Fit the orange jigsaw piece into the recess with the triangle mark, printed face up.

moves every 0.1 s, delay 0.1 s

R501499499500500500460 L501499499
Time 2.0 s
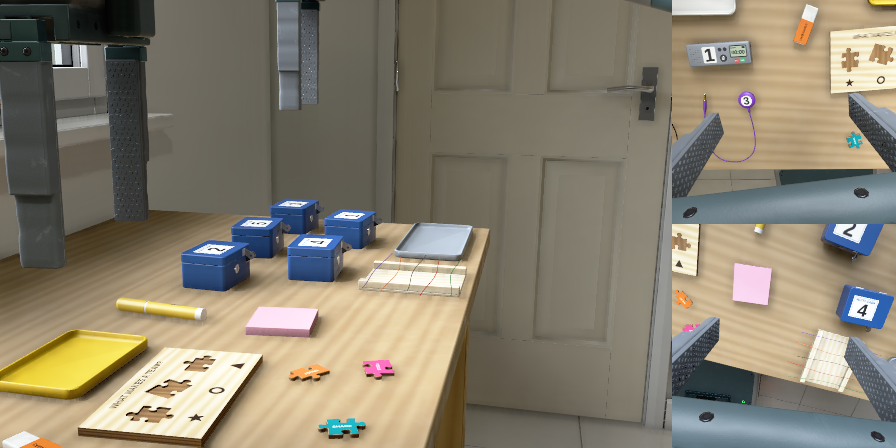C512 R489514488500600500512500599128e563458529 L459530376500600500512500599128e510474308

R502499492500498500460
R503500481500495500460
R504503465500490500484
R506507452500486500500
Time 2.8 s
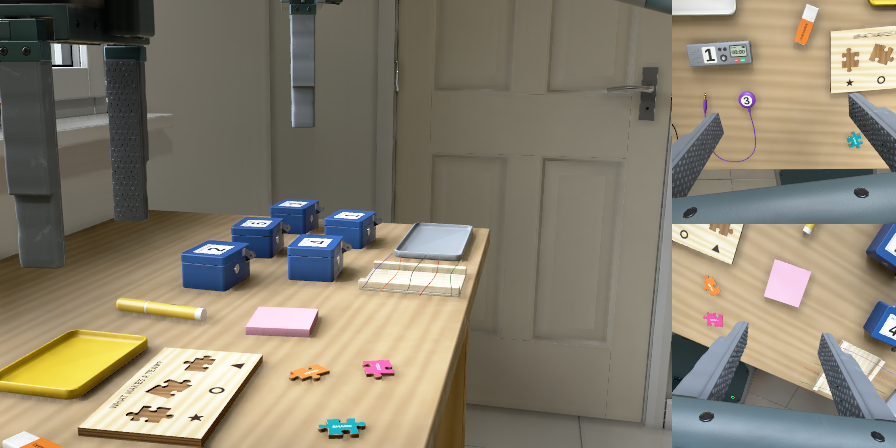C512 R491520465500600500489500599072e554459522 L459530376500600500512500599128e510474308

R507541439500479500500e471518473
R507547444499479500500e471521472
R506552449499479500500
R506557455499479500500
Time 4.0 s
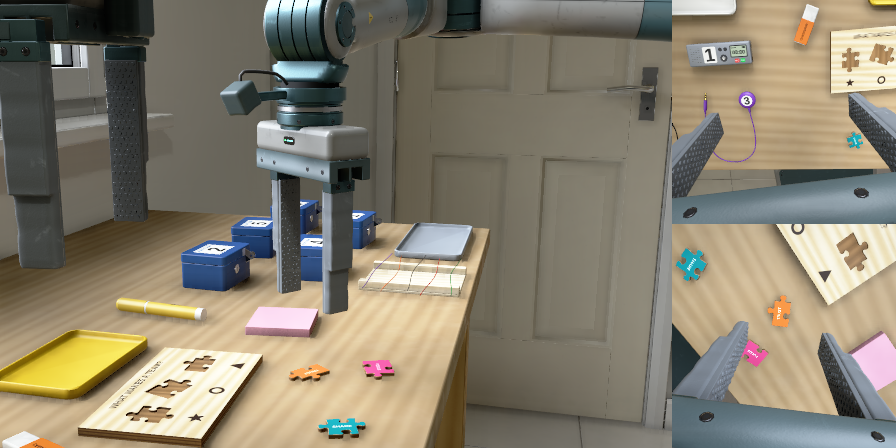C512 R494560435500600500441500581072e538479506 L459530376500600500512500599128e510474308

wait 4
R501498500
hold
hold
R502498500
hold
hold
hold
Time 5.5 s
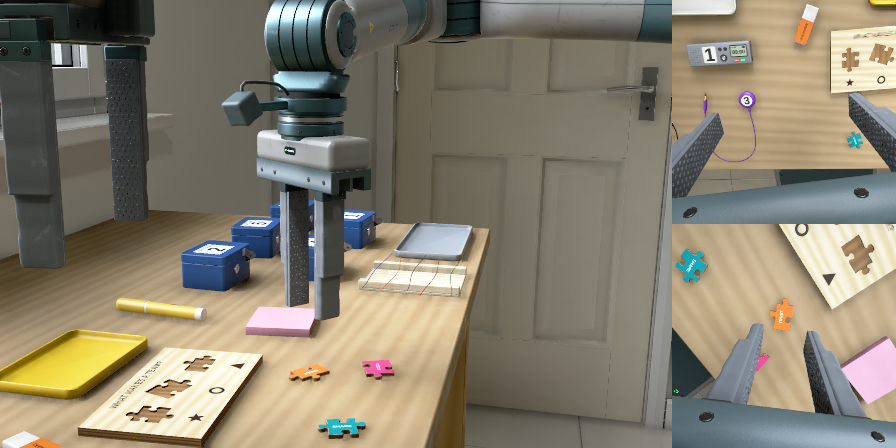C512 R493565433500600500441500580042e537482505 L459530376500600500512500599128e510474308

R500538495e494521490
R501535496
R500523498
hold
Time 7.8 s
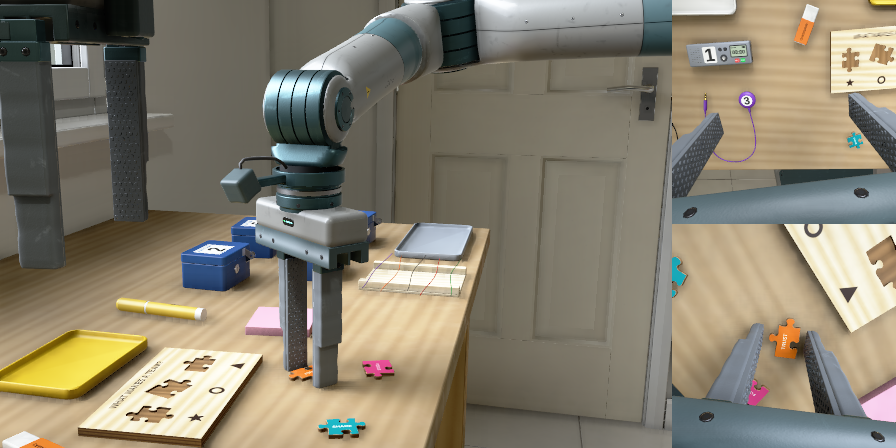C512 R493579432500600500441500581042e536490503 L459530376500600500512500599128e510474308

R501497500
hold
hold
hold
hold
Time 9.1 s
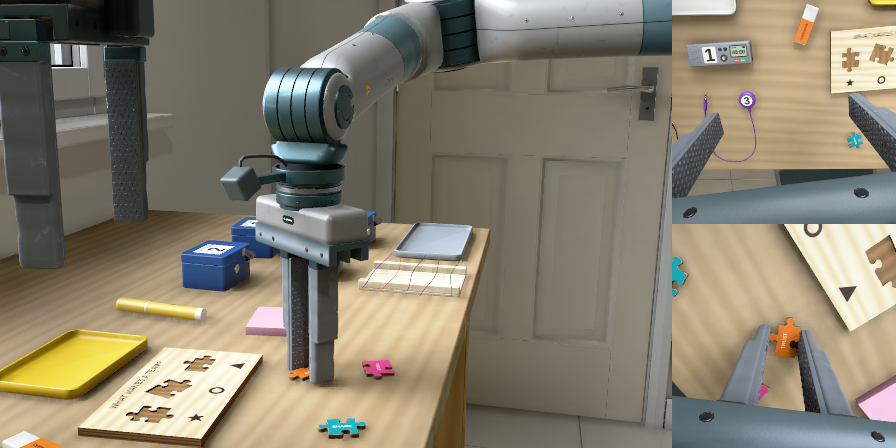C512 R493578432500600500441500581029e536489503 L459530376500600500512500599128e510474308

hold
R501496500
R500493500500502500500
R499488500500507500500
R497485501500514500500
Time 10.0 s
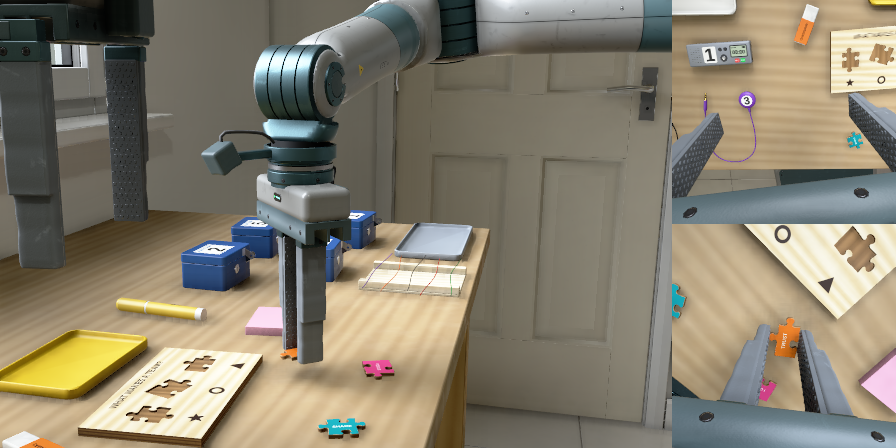C512 R490572433501600500467500594029e536486502 L459530376500600500512500599128e510474308

R481487502500545501500
R479489502500547501500
R479491502500548501500e494496489
R478493503500549500500e493496486
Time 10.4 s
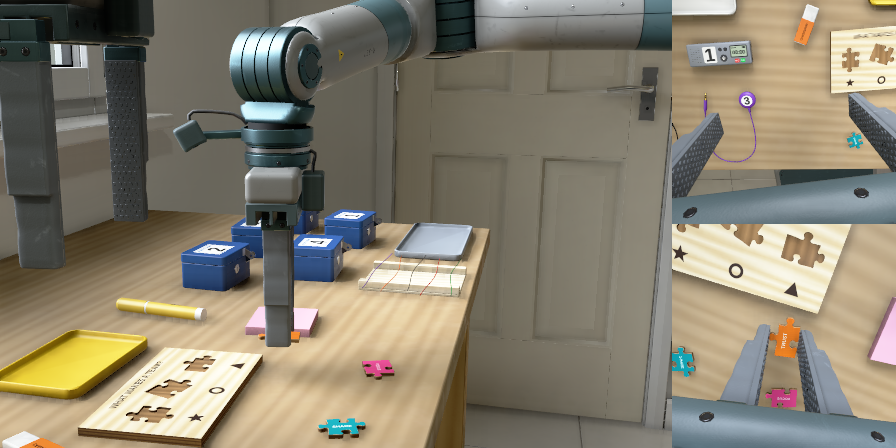C512 R484569433500600500516500599029e534485500 L459530376500600500512500599128e510474308

R477495503500549500500
R477498503500548501500
R477499503500548501500
R478501503500548501500
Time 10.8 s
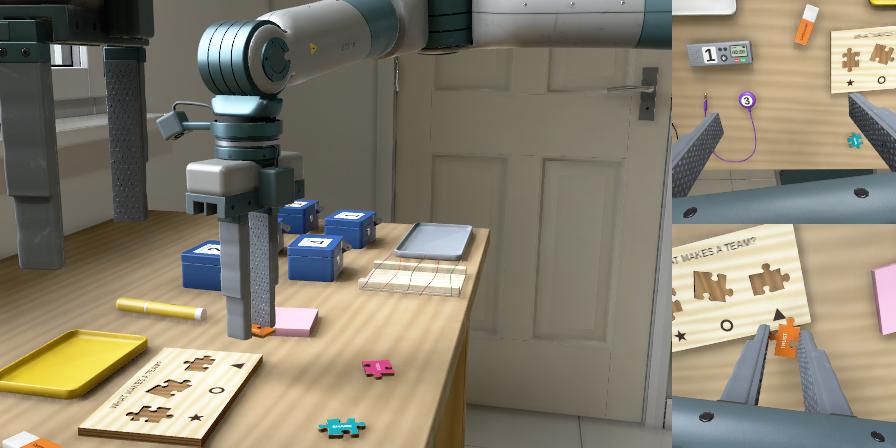C512 R477568434500600500563500578029e533484497 L459530376500600500512500599128e510475308

R478503503500549501500
R478505503500548501500
R479507502500548501500
R481508503500546500500
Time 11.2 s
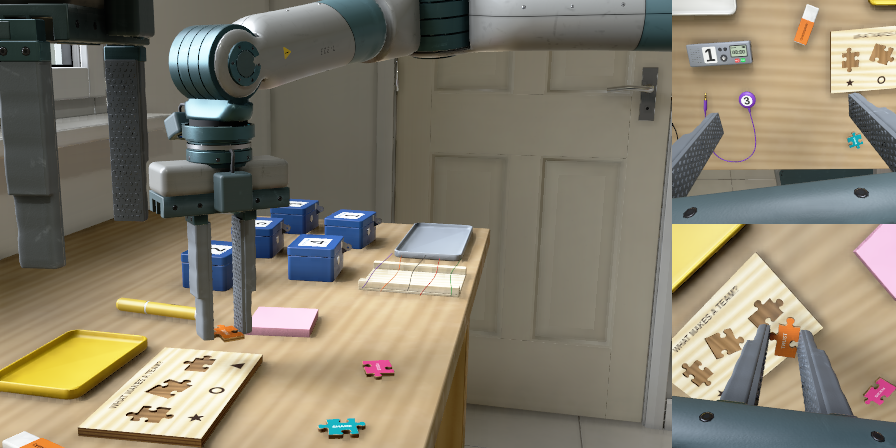C512 R470569435500600500593500536029e531486493 L459530376500600500512500599128e510475308

R485509502500542500500
R488509502500537501500
R492509501500530501500
R495508501500523501500
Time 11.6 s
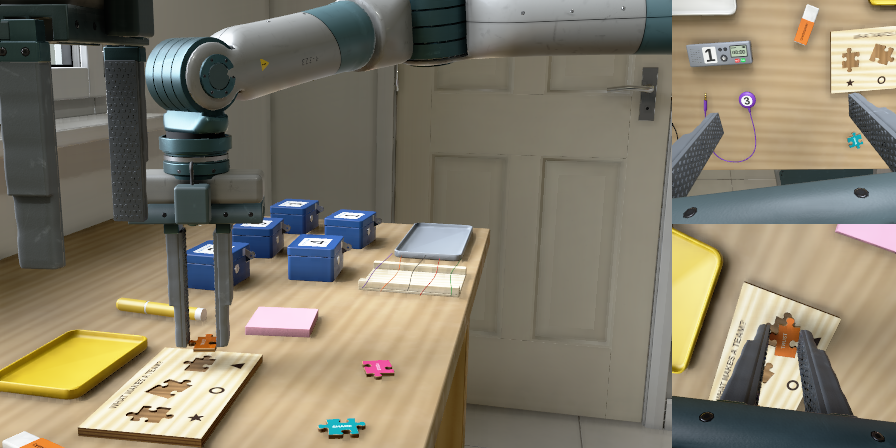C512 R465572436500600500600500495029e529488490 L459530376500600500512500599128e510475308

R497505501500514500500
R499502500
R500500500500503500500
hold
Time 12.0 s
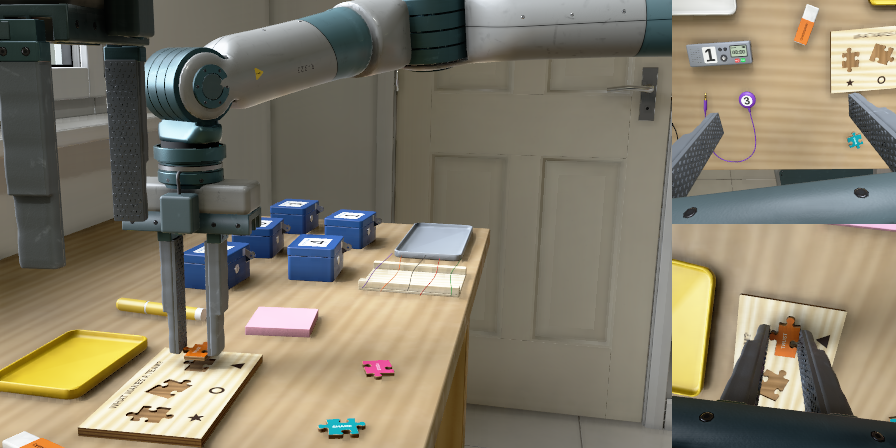C512 R464574436500600500598500483029e529489489 L459530376500600500512500599128e510475308

hold
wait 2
R502500499500501500500
R502501498
R502503497
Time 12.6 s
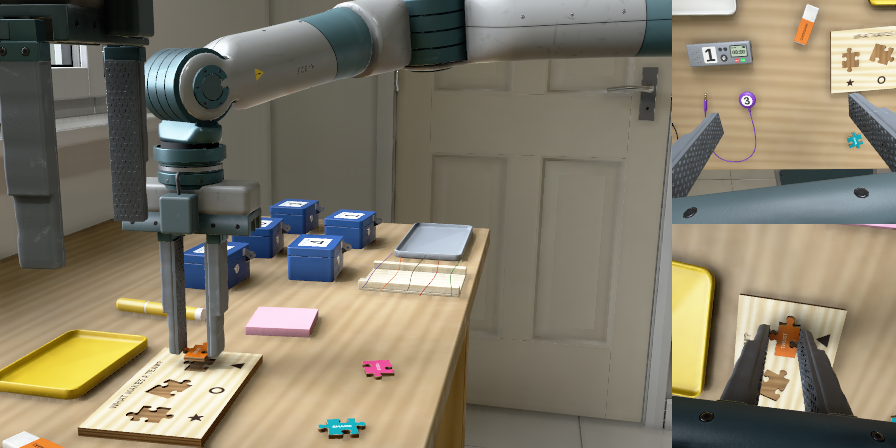C512 R464574436500600500598500481029e529489489 L459530376500600500512500599128e510475308

R501504498
R501504499
R501503500
R501503500
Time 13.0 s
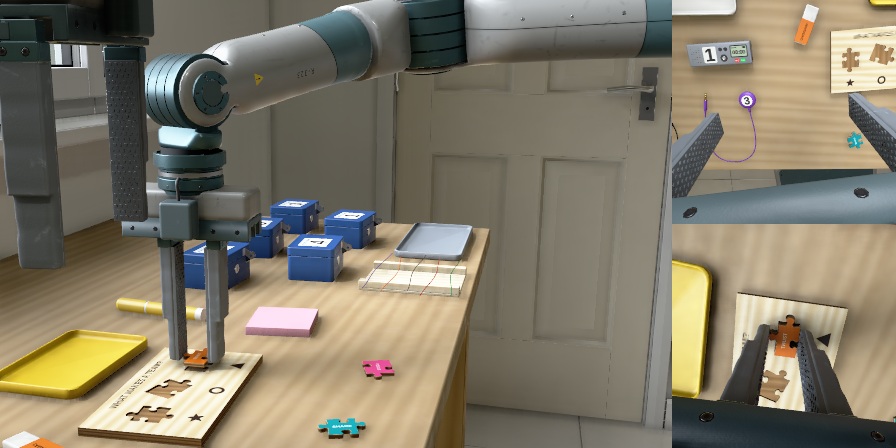C512 R464576435500600500598500481029e529490489 L459530376500600500512500599128e510475308

R501502500
R501503500
hold
R502503500
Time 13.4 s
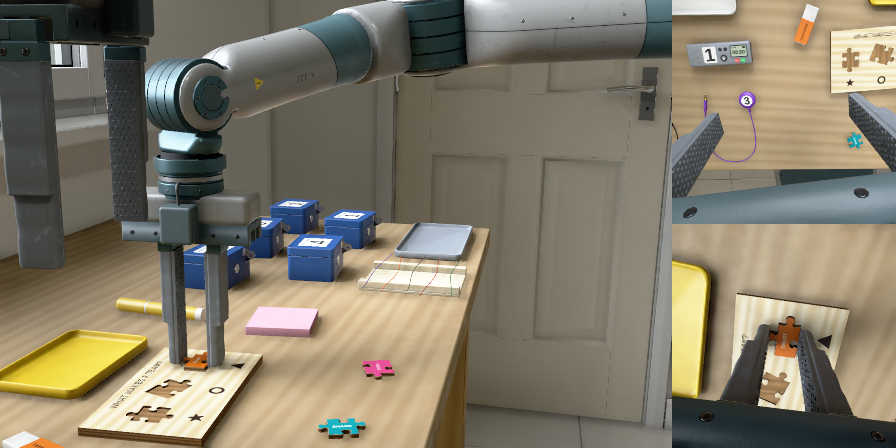C512 R464577435500600500598500481029e529491488 L459530376500600500512500599128e510475308

R502503500
R501504500
R501504500
R501504500
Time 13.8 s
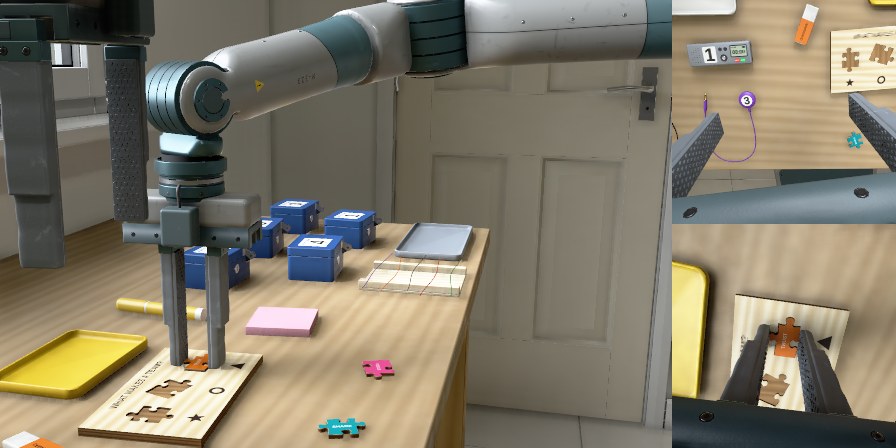C512 R464577435500600500598500481029e529491488 L459530376500600500512500599128e510475308

R501499500
hold
hold
hold
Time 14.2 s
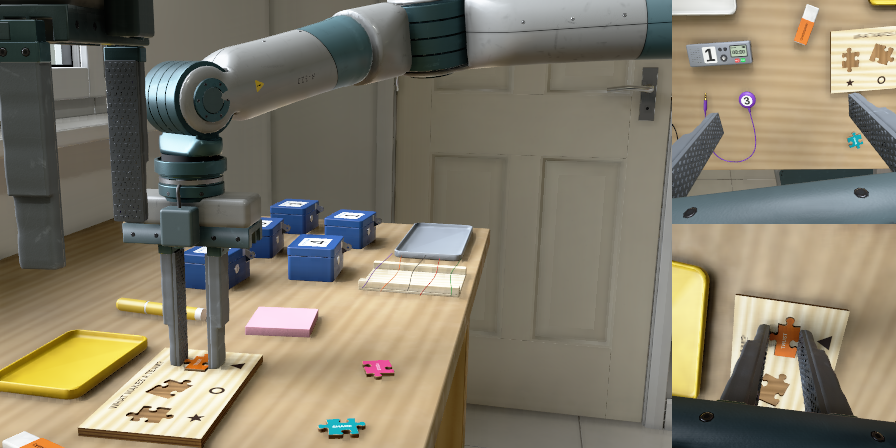C512 R464577435500600500598500481029e529491489 L459530376500600500512500599128e510475308

hold
hold
R501499500500500500511
hold
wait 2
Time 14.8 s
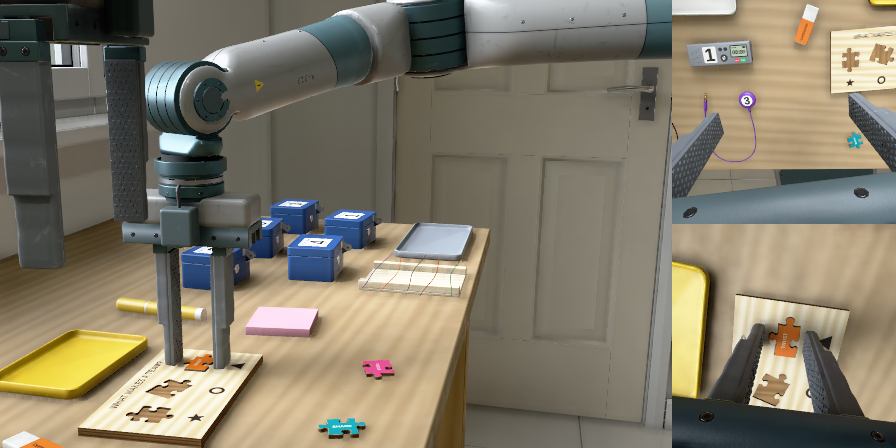C512 R464577435500600500598500481040e529491489 L459530376500600500512500599128e510475308

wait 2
R501486500
R501471500
R501455500
R501448500
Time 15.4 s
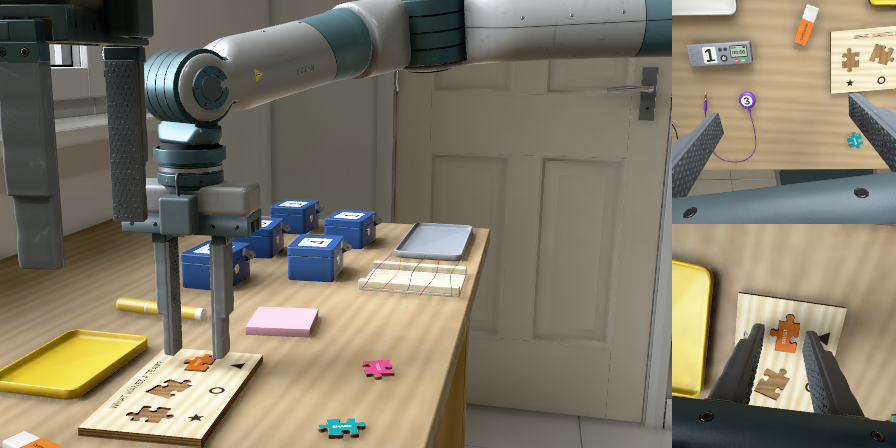C512 R464571435500600500598500481040e529487489 L459530376500600500512500599128e510475308

R501448500
R501454500
R501467500
hold
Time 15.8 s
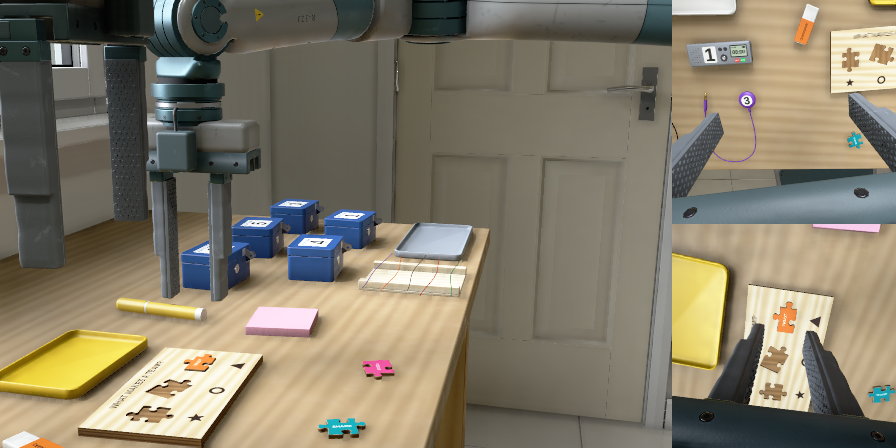C512 R464556435500600500598500481040e530480490 L459530376500600500512500599128e510475308

hold
hold
hold
hold
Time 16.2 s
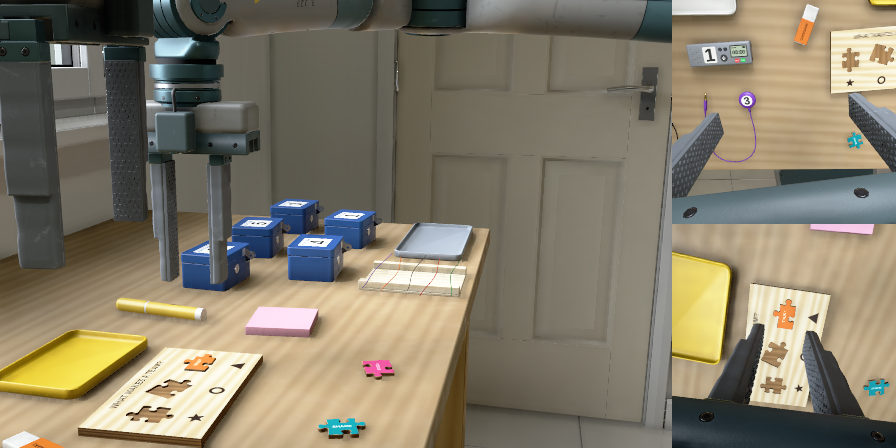C512 R464555435500600500598500481040e530479490 L459530376500600500512500599128e510475308

hold
hold
hold
hold
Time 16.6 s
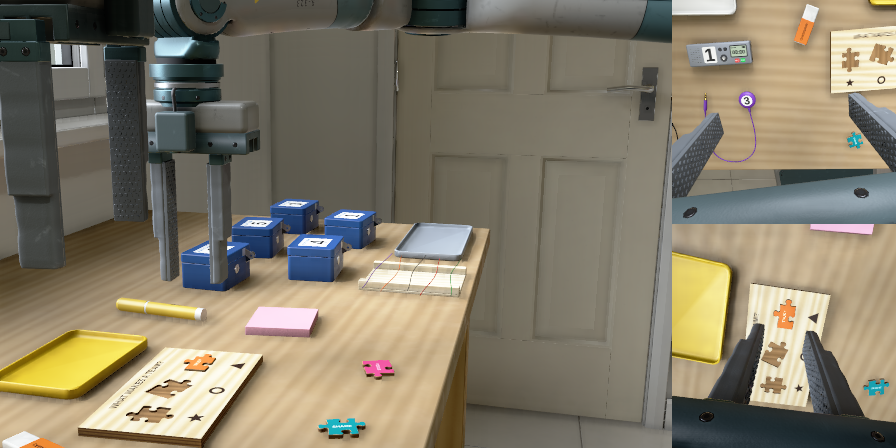C512 R464554435500600500598500481040e530479490 L459530376500600500512500599128e510475308

hold
hold
hold
hold
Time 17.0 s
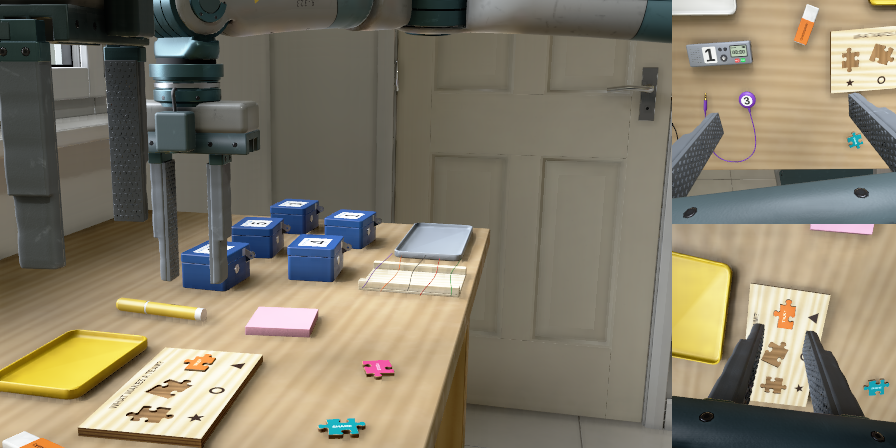C512 R464554435500600500598500481040e530479490 L459530376500600500512500599128e510475308

done
